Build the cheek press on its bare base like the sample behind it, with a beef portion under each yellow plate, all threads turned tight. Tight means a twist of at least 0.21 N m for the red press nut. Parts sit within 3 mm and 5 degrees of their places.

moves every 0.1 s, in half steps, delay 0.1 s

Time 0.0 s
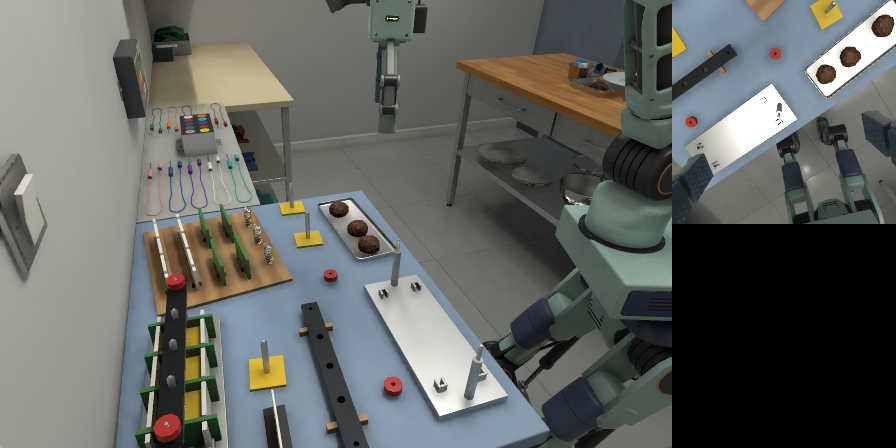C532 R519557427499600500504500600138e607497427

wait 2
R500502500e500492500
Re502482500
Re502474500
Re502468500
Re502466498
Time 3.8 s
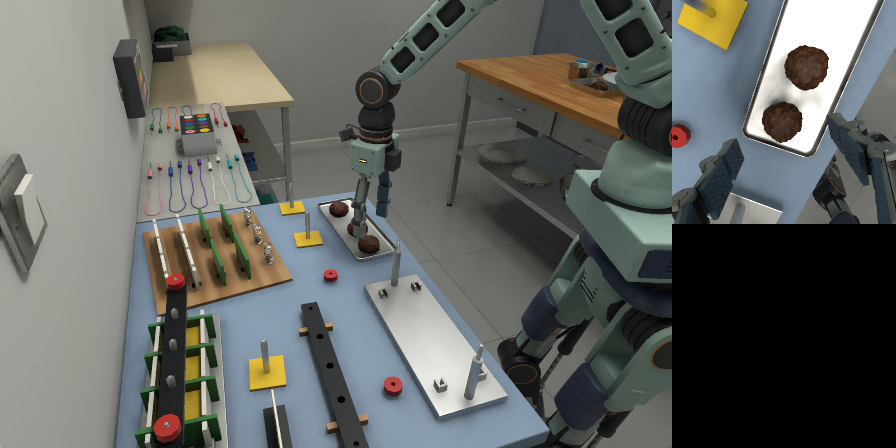C532 R519623455499600500554500584071e579494430

R500498500
hold
hold
hold
R498514500
R498528500
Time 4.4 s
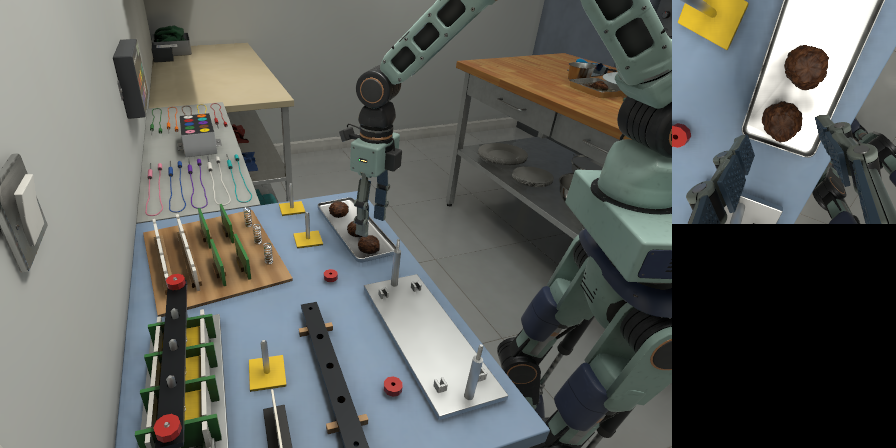C532 R519623455499600500553500585065e579494430

R498538500502500502500
R498540498
R498534498
R498526500
R500514500
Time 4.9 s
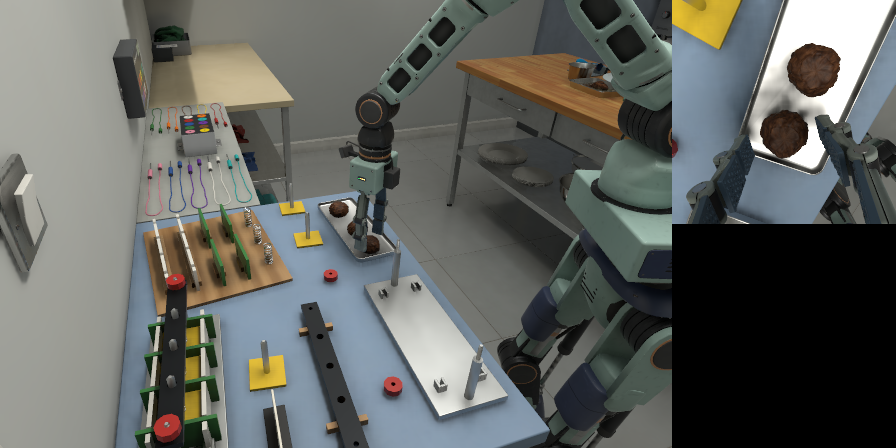C532 R518633455498600501553500585065e574499430

R500506500
R500502500
hold
R500500500500500500479
hold
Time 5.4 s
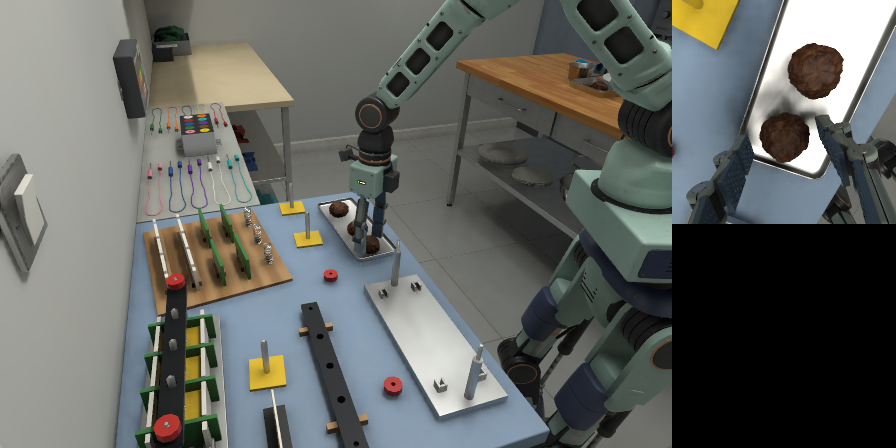C532 R518634455498600501553500585063e573499430

hold
hold
R500500500500500500497
hold
hold
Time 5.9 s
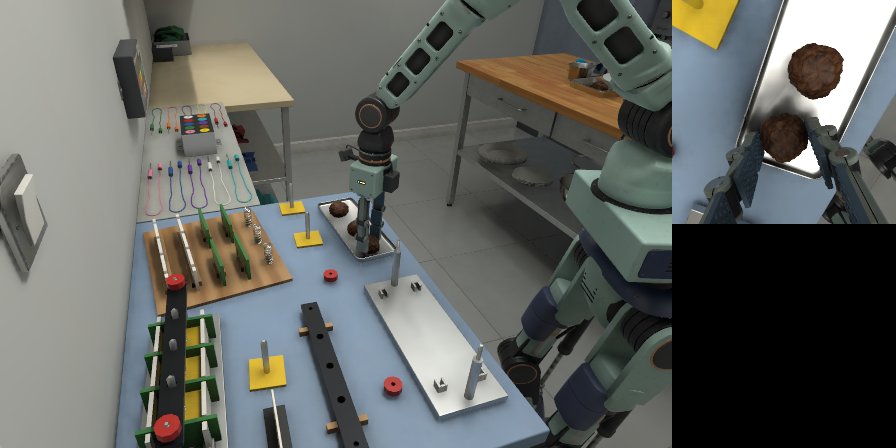C532 R518634455498600501553500585044e573499430

R500482500500500500496
R500462500500500500490
R503438496500498500500
R504422489500494498510
R511418463500482498500
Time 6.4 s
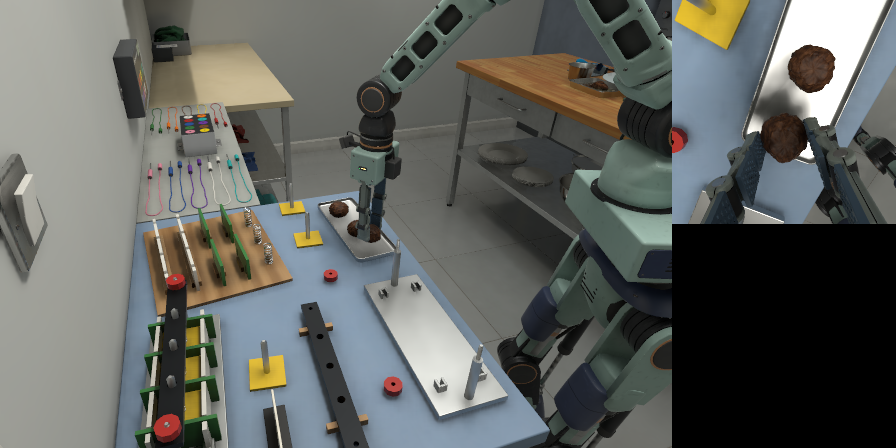C532 R518624454498600501553500585042e577495430

R519424440500470500500
R523432427500464500491
R523442429500464498500
R514466456500476498500
R504492487
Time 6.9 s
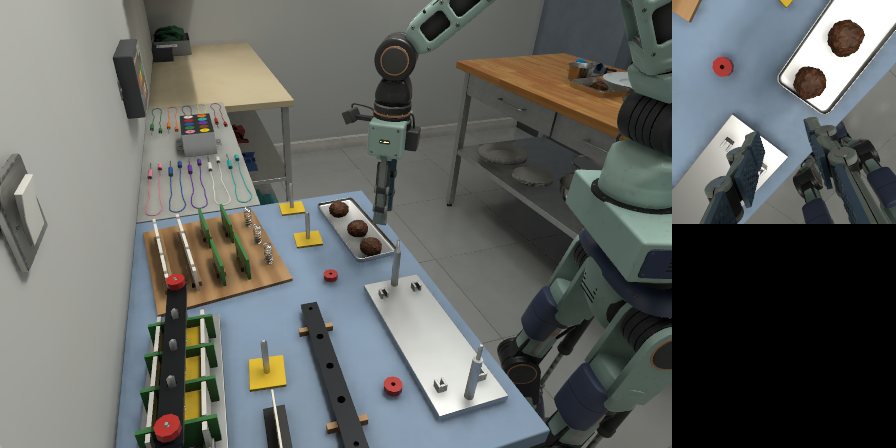C532 R523606438498600501527500596044e593484425

R500502500
hold
R500500500500500500500
R499510508
R495524519500502500500
